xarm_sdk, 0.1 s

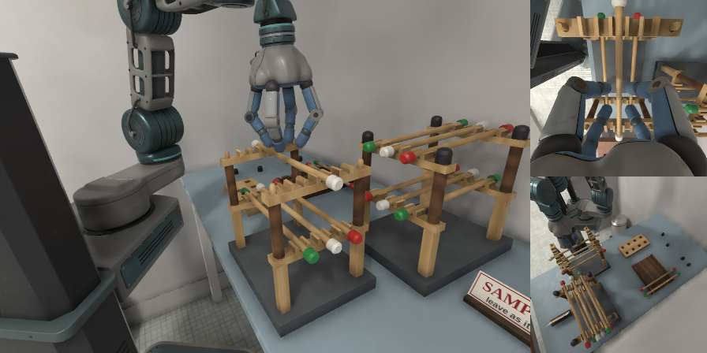R 84 -386 306, 0 0 -100, -19 -98 0, 41, tips 0 -30 157, 30 0 158, 0 30 158, -30 0 158. Base. Camera -411 -436 431, 91 17 -37, 15 -98 -10
arm.set_servo_cartesian([83.7, -385.5, 306.4, 179.9, 0.2, -10.8])
arm.set_gripper_position(217)
arm.move_thumb(0.0, -30.0, 157.4)
arm.move_index(30.0, 0.0, 157.7)
arm.move_middle(0.0, 30.0, 157.6)
arm.move_ring(-29.9, 0.0, 157.7)
base.move(0.0, 0.0, 0.0)

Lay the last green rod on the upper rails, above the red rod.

arm.set_servo_cartesian([83.7, -385.6, 316.3, 180.0, 0.2, -10.9])
arm.set_gripper_position(215)
arm.move_thumb(0.0, -29.8, 157.4)
arm.move_index(29.6, 0.0, 157.9)
arm.move_middle(0.0, 29.6, 157.6)
arm.move_ring(-30.3, 0.0, 157.9)
